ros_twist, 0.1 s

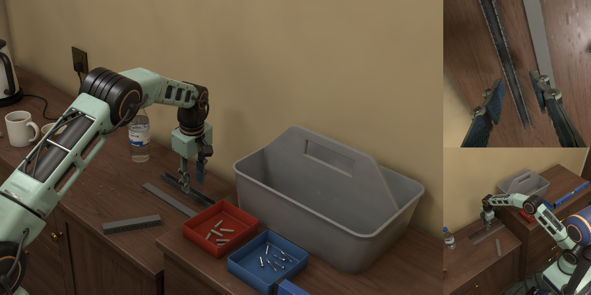R 685 186 72, 13 9 -99, -99 2 -13, 43. Camera -204 -720 922, 64 58 -50, 69 -73 4

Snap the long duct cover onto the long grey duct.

twist: {linear: {x: -0.133, y: 0.018, z: -0.012}, angular: {x: -0.30, y: 0.37, z: 0.03}}
gripper: {position: 0.043}
